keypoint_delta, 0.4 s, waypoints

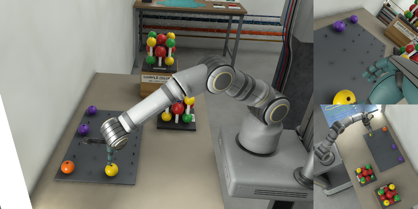R -121 658 729, -16 99 2, 13 0 99, 53, tips 12 7 105, 18 72 105, 3 72 105. Base. Camera 747, 2 53 85, 100 -4 0

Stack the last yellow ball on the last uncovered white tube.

R496543495497500495499501504t500500500i500500500m500500500 B500500500
